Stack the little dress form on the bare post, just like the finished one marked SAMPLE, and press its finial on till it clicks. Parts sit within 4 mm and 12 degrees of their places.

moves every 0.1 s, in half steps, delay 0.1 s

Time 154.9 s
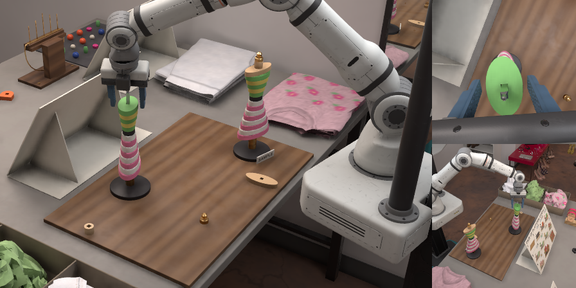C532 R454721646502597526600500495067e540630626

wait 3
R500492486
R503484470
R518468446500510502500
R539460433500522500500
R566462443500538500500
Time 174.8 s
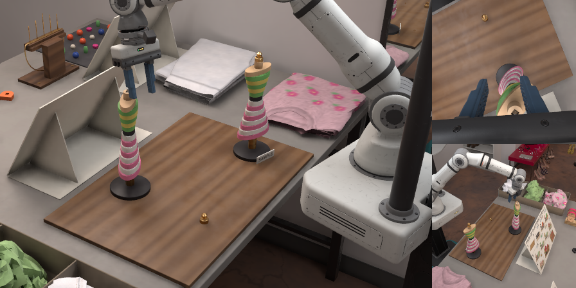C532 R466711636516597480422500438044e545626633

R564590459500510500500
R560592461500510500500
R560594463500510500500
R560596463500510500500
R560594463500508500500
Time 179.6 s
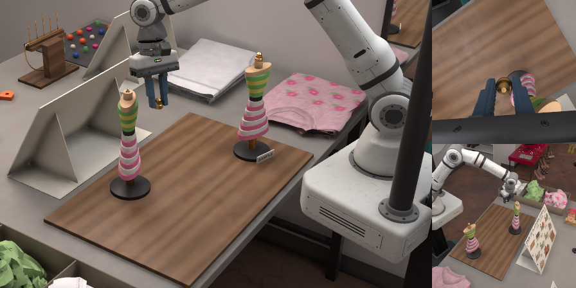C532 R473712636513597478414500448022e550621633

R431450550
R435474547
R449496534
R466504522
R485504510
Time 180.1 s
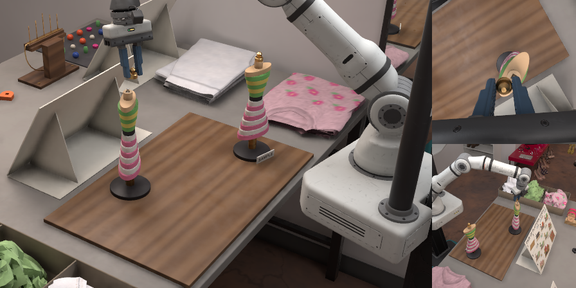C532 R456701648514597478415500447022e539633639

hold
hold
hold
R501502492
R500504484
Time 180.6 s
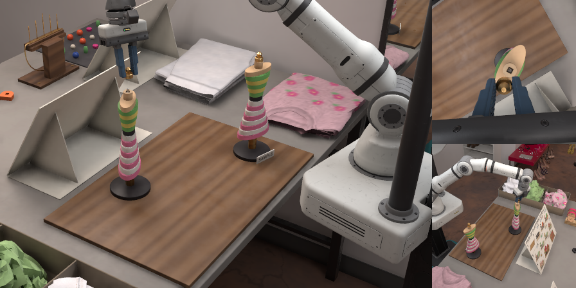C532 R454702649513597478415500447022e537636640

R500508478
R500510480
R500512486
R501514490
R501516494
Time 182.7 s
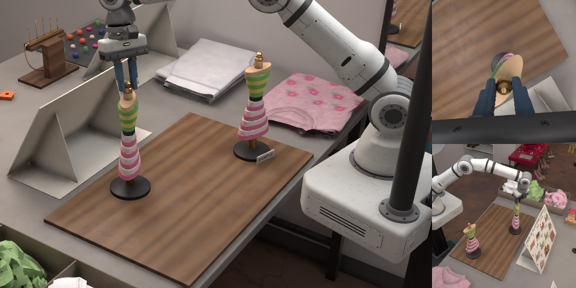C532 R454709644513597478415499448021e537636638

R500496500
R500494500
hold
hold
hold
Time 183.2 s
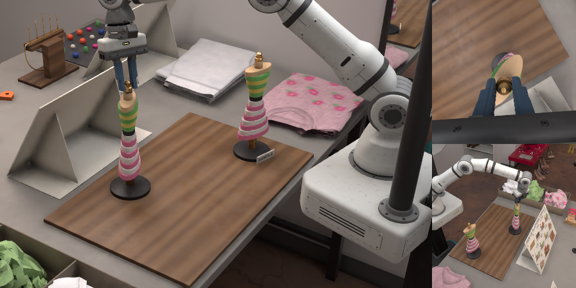C532 R454709644514597478415500447021e537636638

R500488500
R502480500
R502480500
hold
R500502500
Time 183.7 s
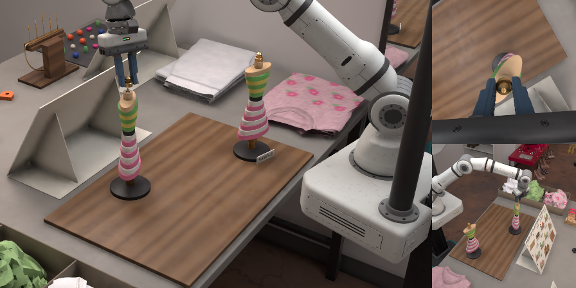C532 R455706644513597478415500447021e537635638

R500510500
R500516500
R500518500
R500518500
R500516500
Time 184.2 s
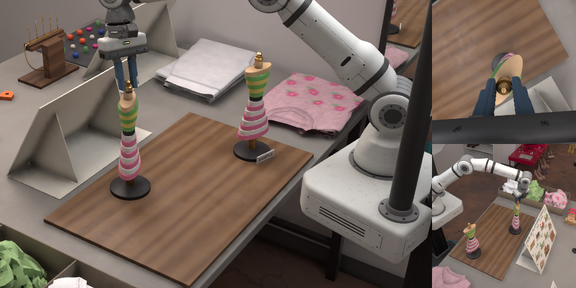C532 R454709644514597478415500448021e537636638

R500514500
R500518500
hold
R500518500
hold
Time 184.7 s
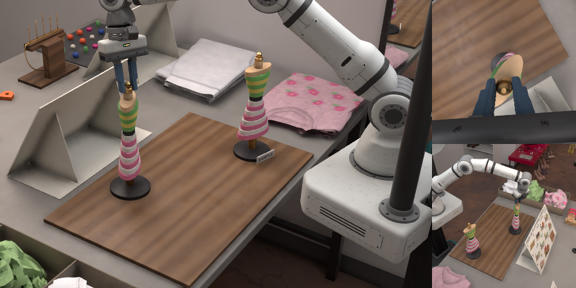C532 R454710644513597478415499448021e536636638

hold
R500504500
R502496500
R502494500
hold
hold
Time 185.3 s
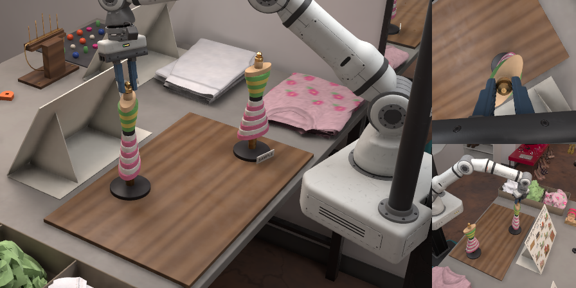C532 R454710644513597478415500448021e537636638

R502496500
R500498500500498500529
hold
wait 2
R502502500
hold
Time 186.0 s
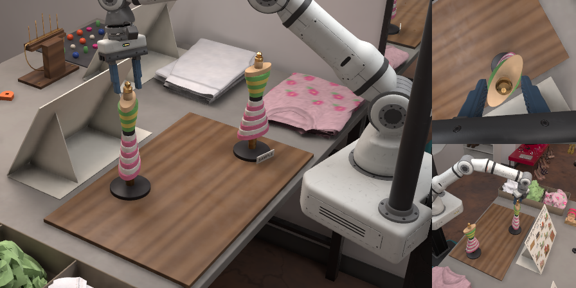C532 R454710644513597478415500447050e536636638

R500498500
R500486500
R500470500
R498448504
R497434508
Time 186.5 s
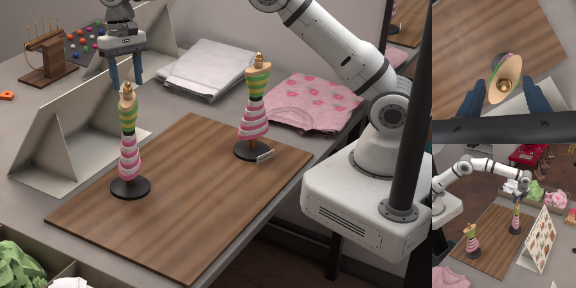C532 R454706644513597478415500447050e537635638

R492428517
R486430524
R485442526
R484458524
R492478515
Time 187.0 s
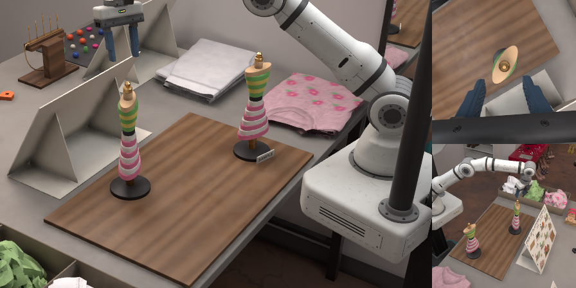C532 R451689649513597478415500447050e535639640

R497492506
hold
hold
hold
hold
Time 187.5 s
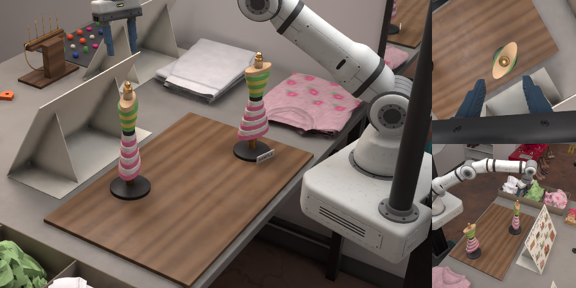C532 R450687651514597478415500447050e532642641

hold
hold
hold
hold
hold
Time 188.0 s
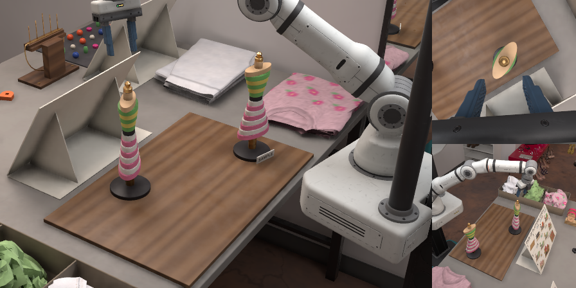C532 R450687651514597478415500447050e532642641

done
